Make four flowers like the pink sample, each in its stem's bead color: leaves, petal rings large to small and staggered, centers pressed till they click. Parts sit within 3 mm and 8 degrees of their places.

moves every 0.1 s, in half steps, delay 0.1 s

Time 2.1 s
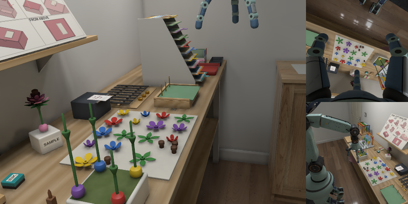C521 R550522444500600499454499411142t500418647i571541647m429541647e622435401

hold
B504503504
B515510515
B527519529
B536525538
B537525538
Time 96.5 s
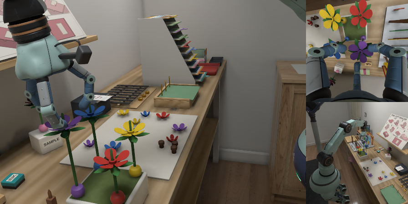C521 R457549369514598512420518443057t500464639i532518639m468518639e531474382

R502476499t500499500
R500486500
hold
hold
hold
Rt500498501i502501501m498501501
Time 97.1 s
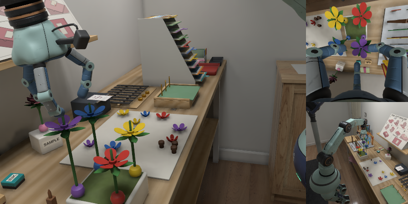C521 R457545370514598512420518443058t500463639i532518639m468519639e532473382

Rt500487506i511506506m489506506
Rt500471509i522513509m477513509
Rt500462506i529517507m470517507
Rt500472502i527516502m472516502
Rt500485500i519511499m482511499
Rt500493499m491505498
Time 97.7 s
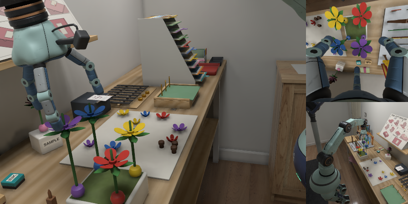C521 R457545370514598512420518443129t500425648i562536648m438536648e532473382

hold
hold
hold
R508496523t500513500i489494500m510494500
R517490547500502500500t500513500m511494500
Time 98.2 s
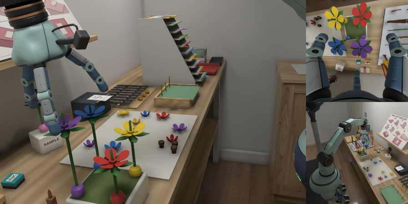C521 R457545370514598512420518443142t500418647i571541647m429541647e533472383

R525486568499502503500t500511500i491495500m510494500
R529490577t500506499i492495499m509495499
R531496581500502504500t500505500i491494500m510494500
R530504583t500505500i491494500m510494500
R530510583500502504500t500506500i490494500m511494500
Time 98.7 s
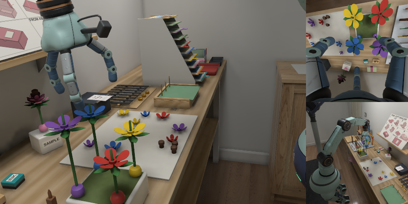C521 R464543389512599511419516444110t500435647i554531647m447531647e542461393

R529514581500502504500t500507500i490495500m510494500
R530518579500504504500t500508500i490495500m510494500
R530522579500504504500t500508500i490494500m510494500
R528524580500502504500t500508500i490494500m510494500
R527526578501502506500t500508500i490494500m510494500
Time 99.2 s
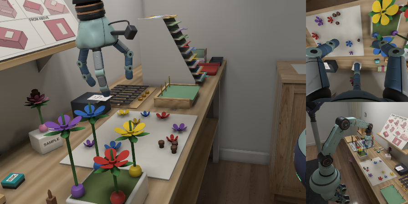C521 R472548412508599510417512446080t500446647i540523647m462522647e549455402

R528530575501504506500t500509500i491495500m504498500
R528532575499504507500t500512500i495497500m504498500
R528534575t500512500i497498500
R528536575500502504500t500501499i497498499m503498499
R527538573501504506500t500503499i492496498m508495498
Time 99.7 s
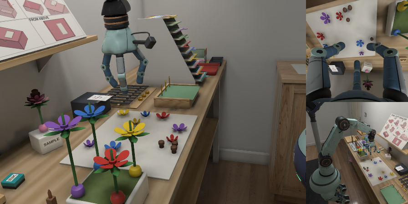C521 R480557432502600508415506448056t500462647i530517647m470518647e553453410

R527538573501504506500t500502500i498499500m502499500
R527538571501504506500t500508499i494497498m506497498
R527542571499504507500t500503501i504502501m497502501
R528544571499502507500t500502501
R527544571501502506500
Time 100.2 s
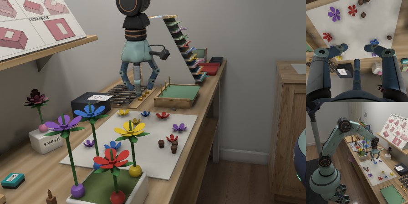C521 R486567450497600507413501451045t500466646i525515645m475515645e554455417

R526546570500502504500
R525548568500502504500
R525550568500504504500
R526550565500504504500
R526552565503502505500
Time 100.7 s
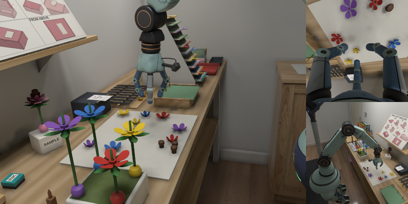C521 R494582471492599507412496454052t500466647i530517647m471517646e552462431

R523554564503502505500
R521556559
R521558554
R514548540
R509532524
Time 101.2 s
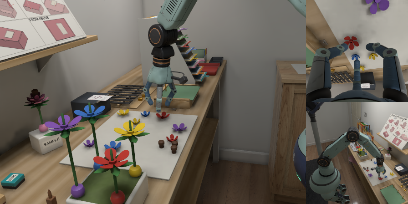C521 R500597487489599507411494454052t500466647i530517647m471517646e549472442

R505516511
hold
hold
hold
hold
R500514500
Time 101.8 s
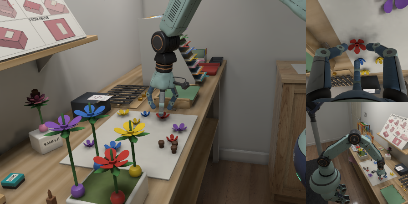C521 R501600489489599508411494455052t500466647i530517647m471517646e549473444

R500526500498498501500
R498528501
R500522500500498500500
R500512500
hold
